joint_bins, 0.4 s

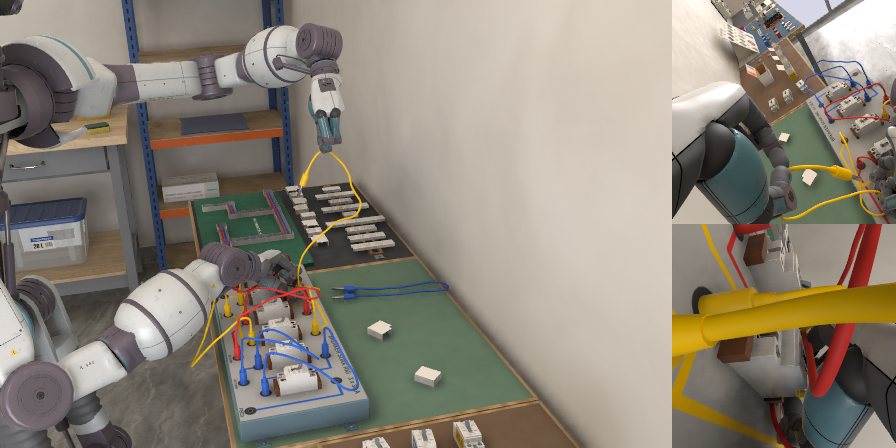R joints 32 13 -59 105 27 -41 -50, 537 264 54, 68 28 -67, -21 96 19, 0, tips 18 44 132, 28 70 135, 9 56 79. L joints 73 70 -52 107 104 -72 -28, 594 323 378, 1 -3 -100, -47 88 -3, 0, tips 25 -49 134, 28 -65 136, 9 -56 78. Torso joints 569. Base. Camera 1005 -1167 843, -24 89 -38, 97 24 -4

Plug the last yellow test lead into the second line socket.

129 128 129 131 128 125 129 0 128 128 128 128 128 128 128 128 128 128 128 128 129 128 128 129 1 128 128 128 128 128 128 128 128 128 128 128 128 128
